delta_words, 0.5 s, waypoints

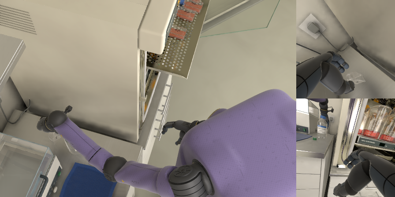R 148 1584 664, -45 86 -25, -73 -19 65, 60, tips 17 2 106, 26 78 107, 7 78 107. L -365 1491 651, 13 99 -5, 92 -14 -36, 35, tips 17 -16 105, 26 -67 106, 7 -67 106. Camera 2505, 2 88 48, 100 -3 0

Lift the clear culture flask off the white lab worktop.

R right 0 close 1t500500499i500500500m500500500 L right 1 down 15 tipaway 0 close 8t500494500i500505500m500503500
